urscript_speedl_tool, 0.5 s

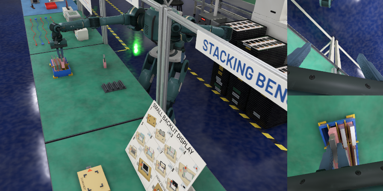R -586 817 1745, 0 100 1, -92 1 -39, 11. L 189 729 1527, 0 100 0, 84 0 -55, 110. Base. Camera 960, 0 55 83, 100 0 0

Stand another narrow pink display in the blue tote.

speedl(in_tool([-0.001, -0.003, 0.014, -0.01, -0.01, 0.00]), a=5) # right
rq_move(236) # right
speedl(in_tool([0.000, 0.000, 0.000, 0.00, 0.00, 0.00]), a=5) # left
rq_move(0) # left
set_base([0.000, 0.000, 0.000])
